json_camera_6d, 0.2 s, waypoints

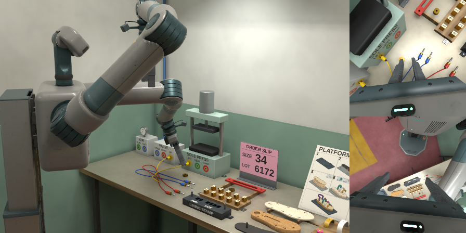R -100 -132 1524, -1 97 23, -25 -23 94, 128. L 42 238 2147, 37 90 24, 5 24 -97, 29. Base. Camera 832, 0 -97 -23
{"right": {"position": [-0.100, -0.132, 1.524], "rotation": [-0.969, 0.053, -0.240, -0.246, -0.228, 0.942], "gripper": 0.128}, "left": {"position": [0.042, 0.238, 2.147], "rotation": [0.929, -0.368, -0.041, 0.051, 0.238, -0.970], "gripper": 0.029}, "base": [0.000, 0.000, 0.000]}

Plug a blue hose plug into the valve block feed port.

{"right": {"position": [-0.100, -0.132, 1.524], "rotation": [-0.969, 0.053, -0.240, -0.246, -0.229, 0.942], "gripper": 0.128}, "left": {"position": [0.040, 0.251, 2.118], "rotation": [0.916, -0.318, -0.245, -0.175, 0.234, -0.956], "gripper": 0.029}, "base": [0.000, 0.000, 0.000]}
